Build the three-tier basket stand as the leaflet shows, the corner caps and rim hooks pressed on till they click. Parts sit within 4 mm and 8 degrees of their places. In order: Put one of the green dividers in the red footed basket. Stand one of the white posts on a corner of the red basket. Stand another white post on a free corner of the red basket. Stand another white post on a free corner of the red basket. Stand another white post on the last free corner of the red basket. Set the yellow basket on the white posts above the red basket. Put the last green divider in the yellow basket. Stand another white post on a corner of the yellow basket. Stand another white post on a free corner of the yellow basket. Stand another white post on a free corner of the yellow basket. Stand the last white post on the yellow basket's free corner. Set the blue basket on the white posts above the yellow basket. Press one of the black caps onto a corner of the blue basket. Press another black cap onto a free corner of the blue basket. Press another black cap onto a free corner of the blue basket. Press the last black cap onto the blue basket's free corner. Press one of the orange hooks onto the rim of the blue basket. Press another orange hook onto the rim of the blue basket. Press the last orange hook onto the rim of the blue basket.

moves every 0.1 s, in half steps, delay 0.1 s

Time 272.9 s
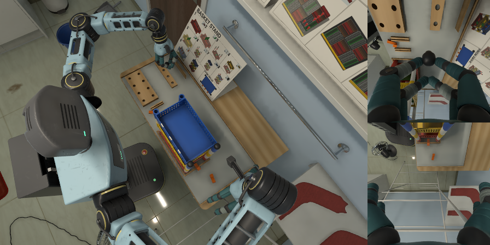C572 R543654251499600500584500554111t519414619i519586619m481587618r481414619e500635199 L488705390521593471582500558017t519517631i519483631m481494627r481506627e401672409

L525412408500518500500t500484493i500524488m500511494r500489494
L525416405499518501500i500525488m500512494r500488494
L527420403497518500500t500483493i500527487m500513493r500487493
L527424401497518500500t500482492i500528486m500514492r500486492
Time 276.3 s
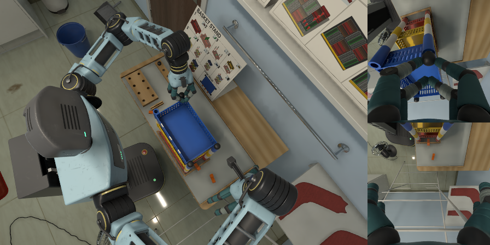C572 R543654251499600500584500554111t519414619i519586619m481587618r481414619e499635199 L504675335513593466595498531017t519516630i519484631m481494627r481505627e443658396

L496510501
L496510501
L497512500
L497516500
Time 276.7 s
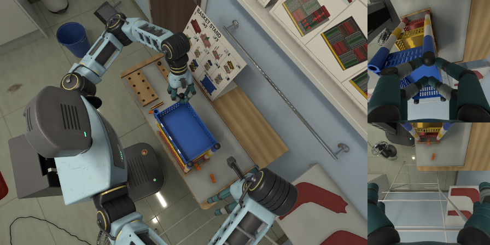C572 R543654251499600500584500554111t519414619i519586619m481587618r481414619e499635199 L504677335514593466595497531017t518516630i519484631m481494627r481505627e443658397

L499500501i500532482m500518489r500482489
hold
hold
hold
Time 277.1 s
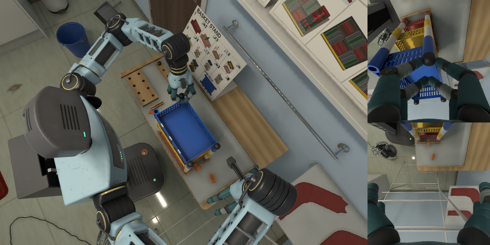C572 R543654251499600500584500554111t519414619i519586619m481587618r481414619e500635199 L504677335513593467595497531017t518517630i519484630m481494627r481505627e443658397

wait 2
L497500500i500531483r500483489
Lt500490497i500516494m500509496r500491496
Lt500501500i500499500m500499500r500501500
Lt500503500i500498500m500498500r500502500
Lt500504500i500496500m500496500r500504500
